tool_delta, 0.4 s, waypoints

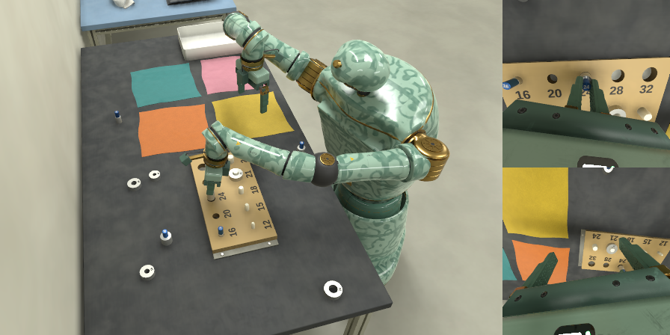R 5 844 1108, 0 100 0, 57 0 -82, 110. L -121 1006 881, -17 99 0, -1 -1 100, 14. Base. Camera 1078, 0 72 69, 100 0 0

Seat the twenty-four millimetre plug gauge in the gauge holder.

R500500500500500500500 L498500510499499500486
